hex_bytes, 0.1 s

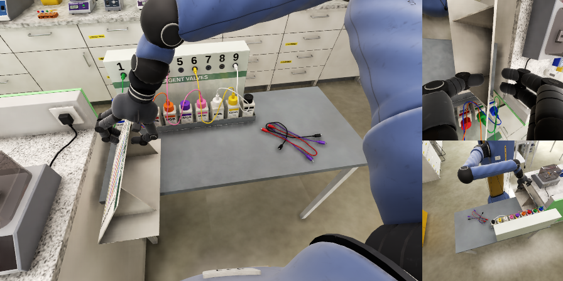R -259 461 386, -48 87 -7, -86 -49 -14, 30, tips 0 -27 159, 15 25 160, -15 25 160. Base. Camera 1507, 0 77 64, 100 0 0

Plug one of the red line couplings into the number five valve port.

7FF80481F800800800CE0800800800800800800800800800800800800
